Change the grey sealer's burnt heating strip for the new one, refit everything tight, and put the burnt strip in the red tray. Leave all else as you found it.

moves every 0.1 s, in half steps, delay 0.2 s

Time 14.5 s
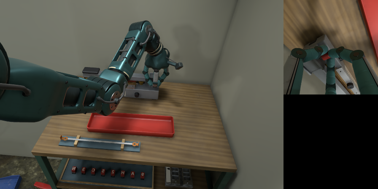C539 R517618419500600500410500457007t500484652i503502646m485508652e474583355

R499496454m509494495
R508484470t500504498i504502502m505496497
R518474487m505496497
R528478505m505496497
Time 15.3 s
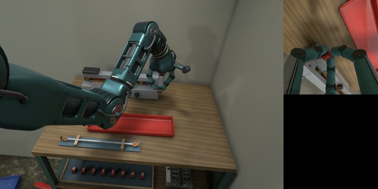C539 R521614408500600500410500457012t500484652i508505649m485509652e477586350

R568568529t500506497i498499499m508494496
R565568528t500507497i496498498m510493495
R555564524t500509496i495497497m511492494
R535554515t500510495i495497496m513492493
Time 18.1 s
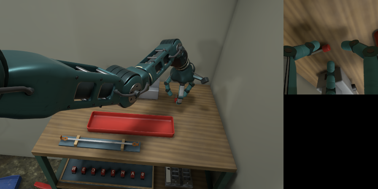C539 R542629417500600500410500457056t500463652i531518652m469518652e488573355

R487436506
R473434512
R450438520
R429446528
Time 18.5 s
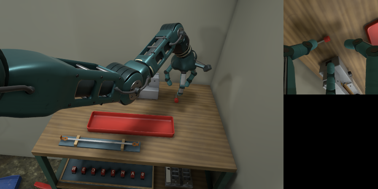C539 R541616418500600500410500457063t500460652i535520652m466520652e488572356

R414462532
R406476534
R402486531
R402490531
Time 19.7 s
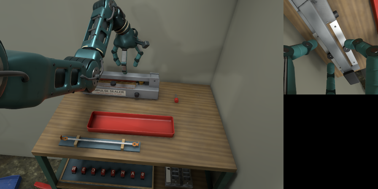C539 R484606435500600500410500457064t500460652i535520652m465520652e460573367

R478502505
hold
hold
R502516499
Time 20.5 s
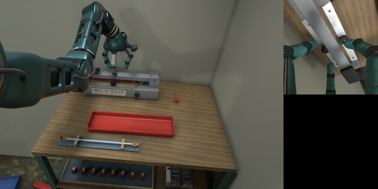C539 R476611437500600500410500457064t500460652i535520652m465520652e454574367

R500524500
R500512500
hold
R500500500
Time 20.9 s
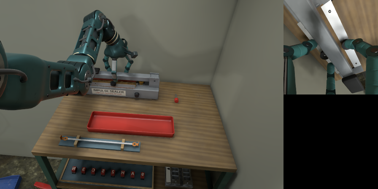C539 R476618437500600500410500457064t500460652i535520652m465520652e454576366

hold
Rt500509500i491495500m508496500
Ri490494503
Ri486492500
Rt500504500i485491498
Rt500503500i483490495m502499500
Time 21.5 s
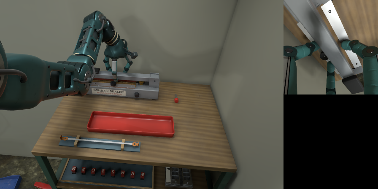C539 R476618437500600500410500457049t500467653i528516654m471517652e454576366

Rt500504500i482490494m503498501
Rt500504499i481489492m504497500
Rt500505498m506497500
Rt500506497m507496498
Rt500506497
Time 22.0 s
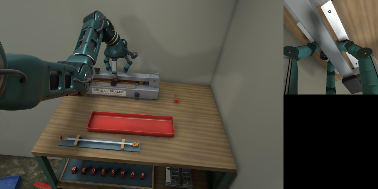C539 R476618437500600500410500456043t500468653i522513655m472516654e454576366

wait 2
R501498502494500501500
R501494502489500500500
R501476502491500500500
R500458500
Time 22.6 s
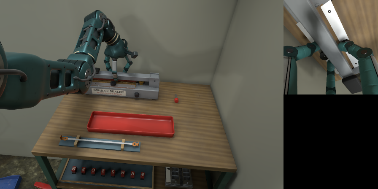C539 R476618437499600497410498456043t500469652i522513655m472516653e454575367

R499448498500500500500
R499450498
R500470500
R500488500
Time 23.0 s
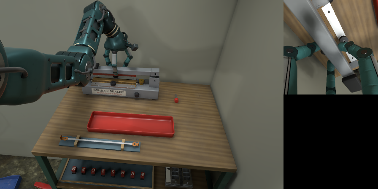C539 R476610437499600494410497456043t500469652i522513655m472516653e455571370

hold
hold
R500500476
R498502452501500502500
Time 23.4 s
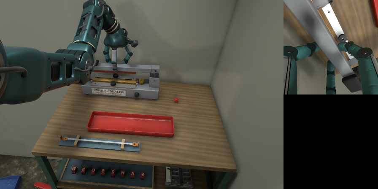C539 R476607437499600494410497457043t500469652i522513655m472516653e455569370

R496512434
R498522427502500504500
R497542420
R495554425501500502500
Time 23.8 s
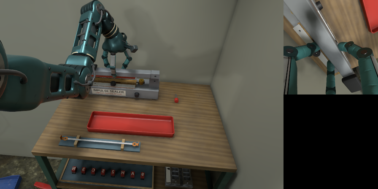C539 R476609427498600495410496456043t500469652i522513655m472516653e455578365

R494560439501500502500
R497558455
R498552472
R498546486
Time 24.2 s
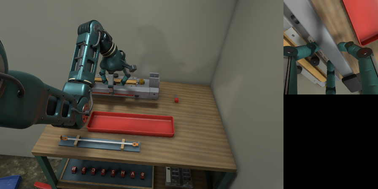C539 R475621413497600497410496456043t500469652i522513655m472516653e454592351

R499538494
R499530498
R500524500
R500522500
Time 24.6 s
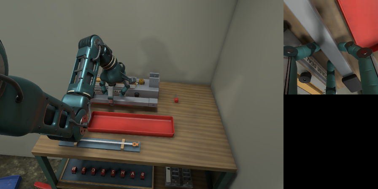C539 R475630410497600496410495456043t500469652i522513655m472516653e453597344

R500514500
hold
hold
hold
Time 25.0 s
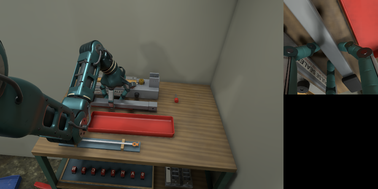C539 R474634410497600496410495456043t500469652i522513655m472516653e453598343

hold
R499500498t500500501i486492494m501500499
Rt500500501i495497498m501500500
R500498500t500500499i501500500m499500500
Rt500499499i501501500
Rt500498500i501501500m498501500
Rt500497500i501501499m498501500
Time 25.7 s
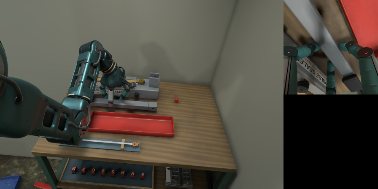C539 R474634410497600496410496456046t500468652i524514655m471516653e453598343

Rt500494500i504503499m495503500
Rt500492500i511506498m494503499
Rt500495500m496502499
Rt500499500i506503498
hold
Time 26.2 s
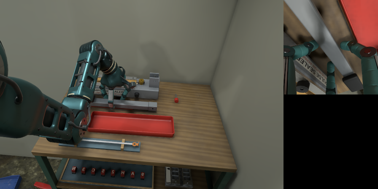C539 R474634410497600496410495456057t500461652i529517654m467519653e453598343

hold
R500478500
R500454500
R500440504500504500500
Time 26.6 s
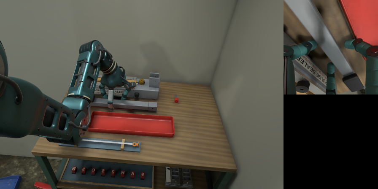C539 R474634410497600496410495456063t500460652i535520652m465520653e453598343

R499438512500510500500
R498446521500520500500
R496458530501528497500
R496472535501534497500
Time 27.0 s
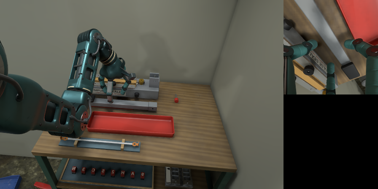C539 R474623411497600497409496459063t500460652i535520652m465520653e453594347

R495480537501536497500
R496484539501536497500
R496486539501536497500
R497486537501534497500
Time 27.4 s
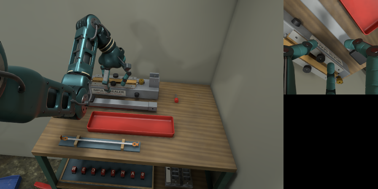C539 R474616418497600498402497481063t500460652i535520652m465520653e453587357

R495488533501532497500
R496490526501526497500
R497494519502518499500
R500496509502508499500
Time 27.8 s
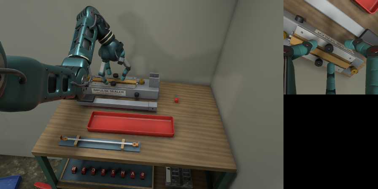C539 R473614426499600499400499506063t500460652i535520652m465520653e452577365

hold
R500500500500500500500
R500500500
hold
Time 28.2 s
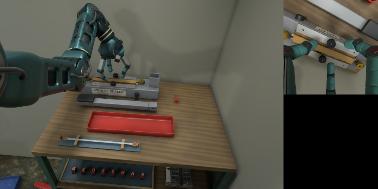C539 R473613428500600500401500515063t500460652i535520652m465520653e452574368

R500500500t500502500i498499500m503499500
R500502500t500504500i496498500m504497500
R500504500500502500500t500504500
R500506500t500504500i496498500m504497500
R500504500500502500500t500504500i496498500m504497500
